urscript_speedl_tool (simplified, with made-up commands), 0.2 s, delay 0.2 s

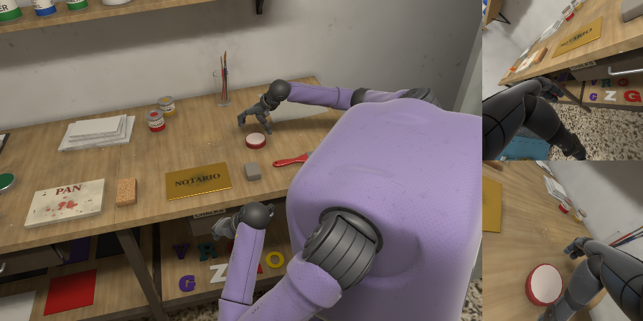R -20 810 1145, -1 100 0, -81 -1 59, 83, tips 17 -20 99, 26 101 101, 7 101 101. L -100 857 669, 0 100 0, 83 0 -56, 83, tips 17 11 104, 26 -92 107, 7 -92 107. Camera 881, -6 64 76, 100 9 0

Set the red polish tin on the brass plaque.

right: speedl(in_tool([0.005, 0.000, 0.094, 0.00, 0.00, 0.00]), a=5)
right: rq_move(0)
right: set_thumb([0.000, 0.000, 0.000])
right: set_index([0.000, 0.000, 0.000])
right: set_middle([0.000, 0.000, 0.000])
left: speedl(in_tool([0.000, 0.000, 0.000, 0.00, 0.00, 0.00]), a=5)
left: rq_move(0)
left: set_thumb([0.000, 0.000, 0.000])
left: set_index([0.000, 0.000, 0.000])
left: set_middle([0.000, 0.000, 0.000])
